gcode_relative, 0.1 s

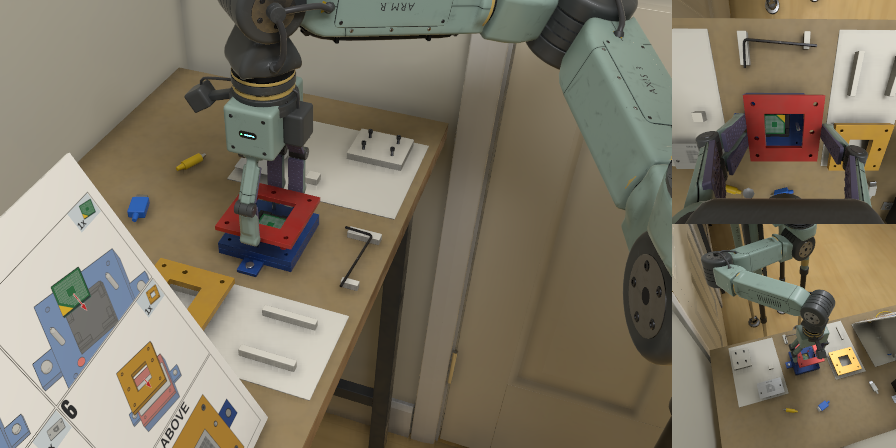R 623 -193 58, 0 1 -100, 24 97 1, 89. Base. Camera 494 461 594, 6 -76 -64, -99 -10 3

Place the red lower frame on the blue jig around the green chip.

G91 G1 X0.6 Y-3.2 Z-1.5 A0.0 B0.0 C0.0 S79.7
